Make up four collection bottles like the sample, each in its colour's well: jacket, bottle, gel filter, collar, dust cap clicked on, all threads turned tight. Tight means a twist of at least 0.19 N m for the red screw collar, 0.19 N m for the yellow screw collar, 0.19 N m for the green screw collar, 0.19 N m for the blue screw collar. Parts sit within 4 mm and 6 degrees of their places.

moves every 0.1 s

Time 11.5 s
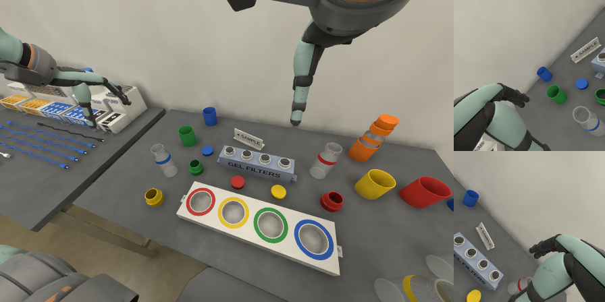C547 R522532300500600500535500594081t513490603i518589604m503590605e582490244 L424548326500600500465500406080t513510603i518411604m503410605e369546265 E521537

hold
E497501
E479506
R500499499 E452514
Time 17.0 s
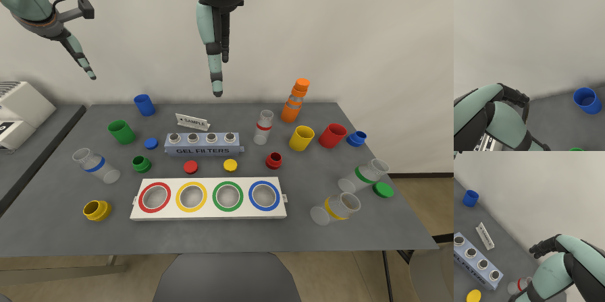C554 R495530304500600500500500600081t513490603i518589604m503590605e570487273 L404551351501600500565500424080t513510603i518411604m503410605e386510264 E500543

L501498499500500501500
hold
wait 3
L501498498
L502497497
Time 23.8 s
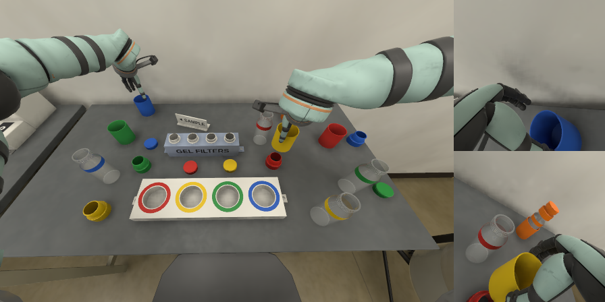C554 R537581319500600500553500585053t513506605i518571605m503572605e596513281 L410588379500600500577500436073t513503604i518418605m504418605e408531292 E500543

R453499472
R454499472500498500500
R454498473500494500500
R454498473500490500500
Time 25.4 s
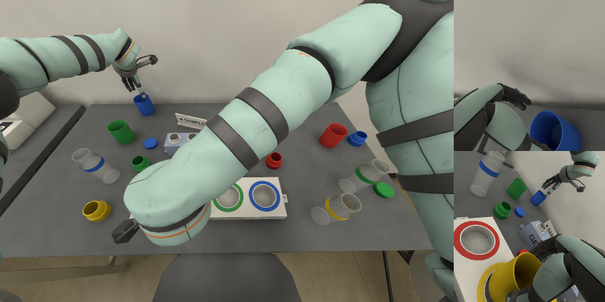C554 R472587282501600500465500594053t513506605i518571605m503572605e541515293 L410588379500600500577500436073t513503604i518418605m504418605e409531292 E500543

R501498499500500501500 L501498498
hold
R501499499 L501499498
R502501499 L502500497
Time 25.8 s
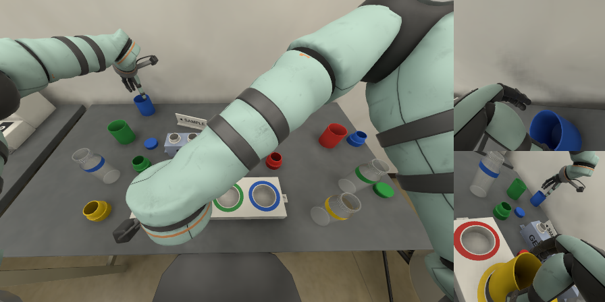C554 R472587282500600500465500594053t513506605i518571605m503572605e541515293 L410589379500600500577500436073t513503604i518418605m504418605e408531292 E500543

R503503499 L503500496
R502503498 L503501496
R502503498 L502502496
R502503499 L501503497
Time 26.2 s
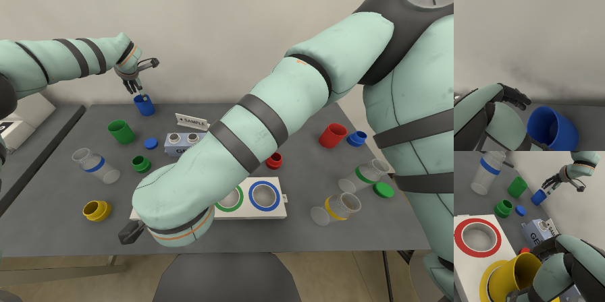C554 R472589282500600500465500594053t513506605i518571605m503572605e541516293 L411590378500600500577500436073t513503604i518418605m504418605e408531292 E500543

R501503499 L501503498
R501504499t500520498m501493499 L502503499
R501504499 L502503499
R501504499 L501503498
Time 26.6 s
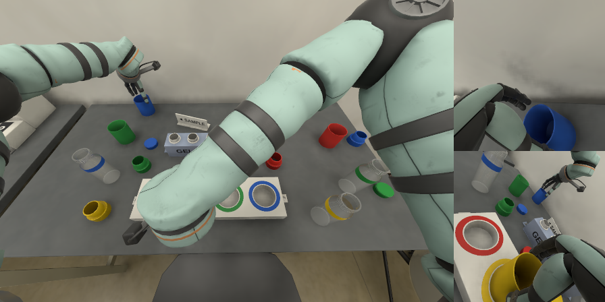C554 R472592282500600500465500594053t512506605i518571605m504572605e540518294 L411592378500600500577500436073t513503604i518418605m504418605e408532292 E500543

R501504499 L501503498
R501503499 L501503498
R501503499 L501502498
R501504499 L501502499
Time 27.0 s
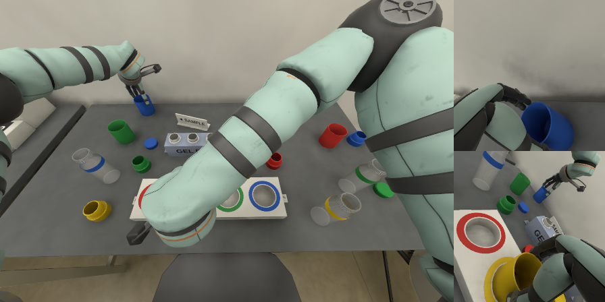C554 R473594282500600500465500594053t512506605i518571605m504572605e539519294 L411594378500600500577500436073t513503604i518418605m504418605e408533292 E500543

R501504499 L501503499
R501503499 L501503498
R501501499t500512499i500492499m500496499 L501503498t500494500i500505500m500505500
Rt500502500i500499500m500499500 L501502498i500506500
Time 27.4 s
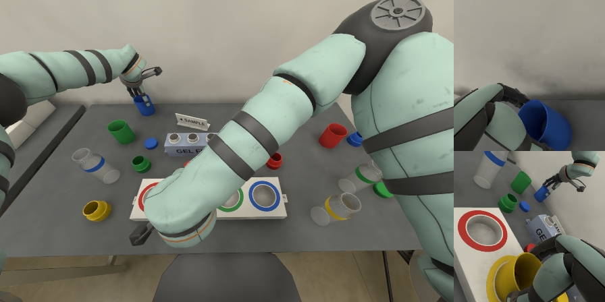C554 R472596282500600500465500594053t512506604i518571605m504572605e539520294 L411597378500600500577500436067t513500604i518421605m504420605e408534292 E500543

Rt500499500i500501500m500501500 L501501499t500494500i500506500m500505500
Rt500499500i500502500m500502500 Lt500494500i500506500m500505500
R501498499t500499500i500502500m500502500 Lt500494500i500506500m500505500
Rt500498500i500502500m500503500 Lt500494500i500506500m500505500
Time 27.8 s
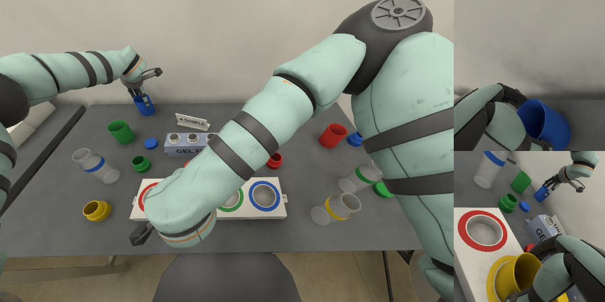C554 R472596282500600500465500594058t512503604i518573605m504574605e539520294 L411597378500600500577500436056t513495604i518427605m504426605e408535293 E500543

Rt500494500i500506500m500506500 L501498498t499500500i500501500m500505500
Rt500496500 Lm500502500
Lt500492500i500505500
Lt501483499i500510500m500503499
Lt502477498i500514499m500505499
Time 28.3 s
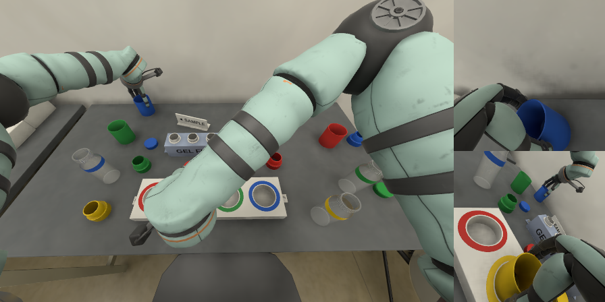C554 R472596282500600500465500594068t512499604i518579605m504580605e539520294 L411597378500600500577500436054t512494604i518428605m504428605e408534293 E500543

Lm500506499
Li499515499m500507499
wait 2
R502499498 L502497499
hold
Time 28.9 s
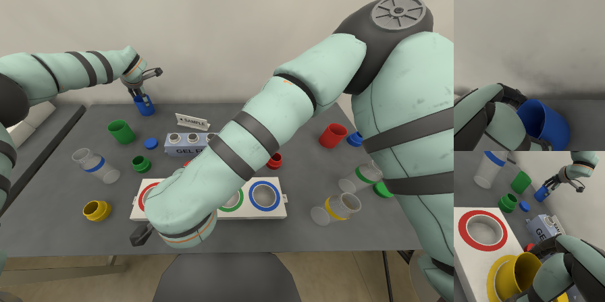C554 R473596282500600500465500594068t512499604i518579605m504580605e539520294 L411597378500600500577500436053t513494604i518428605m503428605e408534293 E500543

hold
L501498498
hold
R501498499t501498500i500502500m500501500
R501494499t501497500i500503500m500502500 L501494498
R502489499m500502500 L503489497
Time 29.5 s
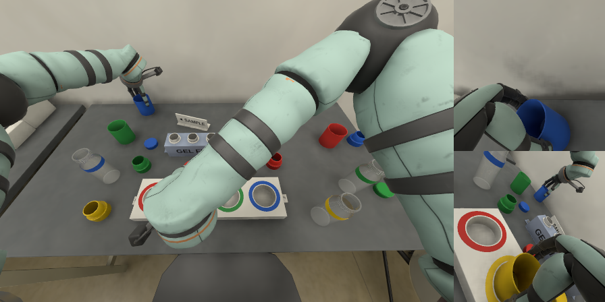C554 R473594282500600500465500594072t513497604i518581605m504581605e539519294 L411596378500600500577500436053t513494604i518428605m503428605e408534292 E500543

R505480501500503500500t500499500 L509479492500502500500
R510472503500507500500m500501500 L517467485500504500500
R523477508500516500500 L524461478500506500500e491477489
R537487515500526500500 L529462473500508500500
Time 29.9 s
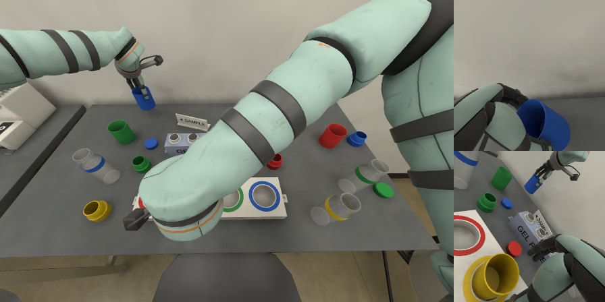C554 R480586285500600500483500599073t513496604i518582605m503582605e545513293 L420583371500600500572500431053t513494604i518428605m503428605e405526289 E500543

R546495519500530500500e527496501 L533468471500509500500
R550498521500531499500e531499502 L536474469499509500500
R551500522500529499500e533502501 L538483468499510500500
R550500522501527499500 L540492466499511500500
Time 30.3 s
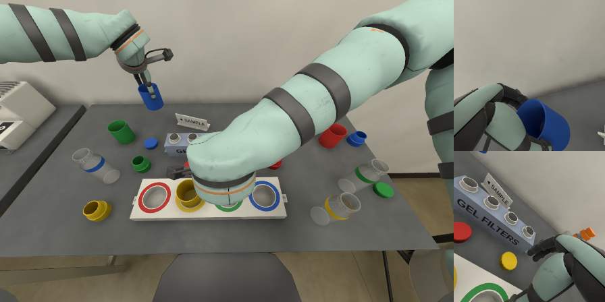C554 R501585295499600500527501596073t513496604i518582605m503582605e558511293 L435574358500600501561501421053t513494604i518428605m503428605e401516283 E500543

R550499521501525499500 L540497465499510500500
R550498521500522499500 L540497464499510500500
R550499521500520499500 L541498464499511500500
R550500522500518499500 L541498465499511500500
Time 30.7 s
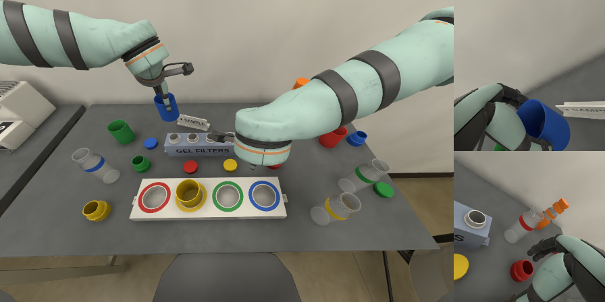C554 R523584305500600500557501582073t513496604i518582605m503582605e575511290 L453573343499600501547501412053t513494604i518428605m503428605e402512281 E500543

R551500522500515499500 L541499465499511500500
R550499522501512500500 L540499465499511499500
R550499522501510500500 L541499465499511499500
R550499521501508499500 L541498465500511500500
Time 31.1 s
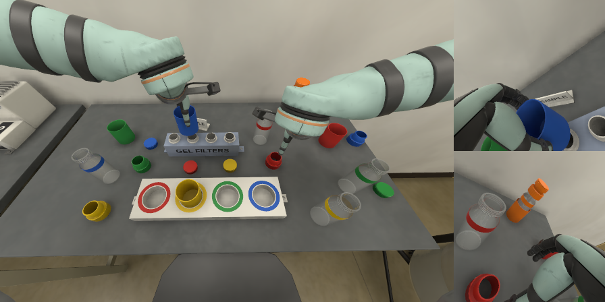C554 R545584315499600500570501571073t513496604i518582605m503582605e593512282 L470573328500600500532500405053t513494604i518428605m503428605e408509283 E500543

R550499521501506499500 L540498465500511500500
R550499522500503499500 L539499465499510500500
R550499522500500499500 L539499465499510499500
R549499521501498499500 L539499465499511499500
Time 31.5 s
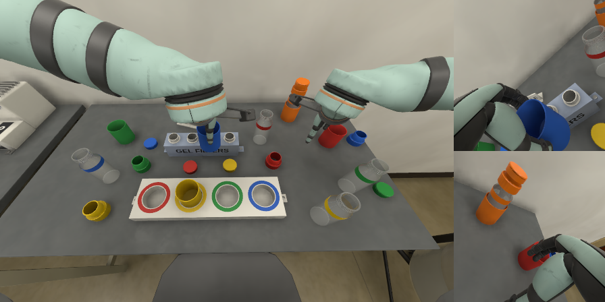C554 R566584325499600499572501569073t513496604i518582605m503582605e607515271 L488573313500600500516500401053t513494604i518428605m503428605e419506286 E500543

R549499521501496499500 L539499465500511500500
R548499521501494499500 L539498465500511500500
R542503518501493500500 L539498465499511499500
R532509514500493500500 L538499466499510499500
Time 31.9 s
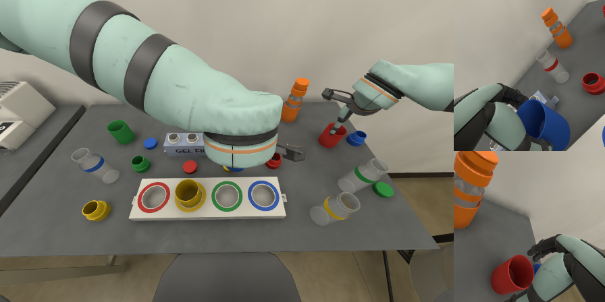C554 R586586334499600499566501575073t513496604i518582605m503582605e616520261 L506573297500600500500500400053t513494604i518428605m503428605e435503288 E500543

R518508509 L537505467500510499500
R507504503501498499500 L536511468500510499500
L530521472499509500500
L523529478499507500500
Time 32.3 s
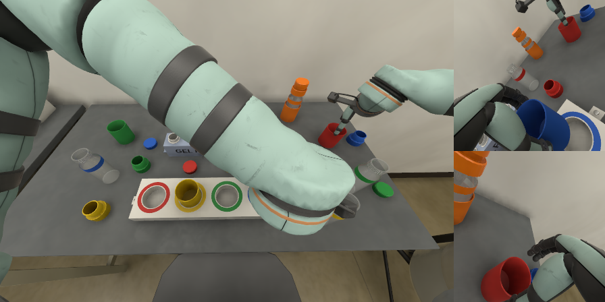C554 R590588335500600499564500577073t513496604i518582605m503582605e618521260 L519579286499600500487500401053t513494604i518428605m503428605e453505288 E500543

L513525487500504499500
L504514494
L500506498e502510505
Le499506504
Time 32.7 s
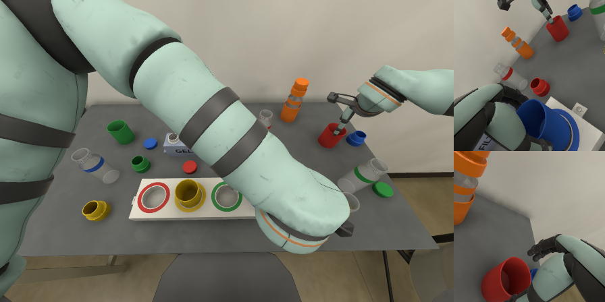C554 R589589335500600500564500577073t513496604i518582605m503582605e618522260 L523588282500600500484500401053t513494604i518428605m503428605e460511289 E500543

hold
hold
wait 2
R498498499 L498499499
R497498499 L497499500
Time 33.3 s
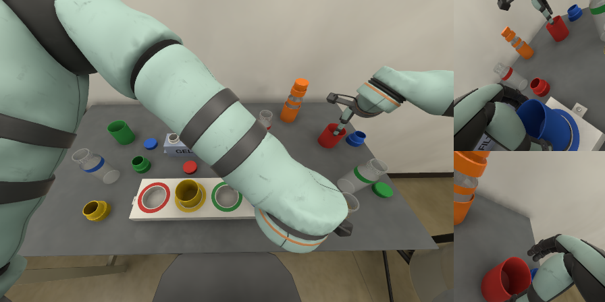C554 R589589336500600500564500577073t513496604i518582605m503582605e618522260 L523588283500600500484500401053t513494604i518428605m503428605e460511289 E500543

hold
R498497499 L498498499
hold
R499498499
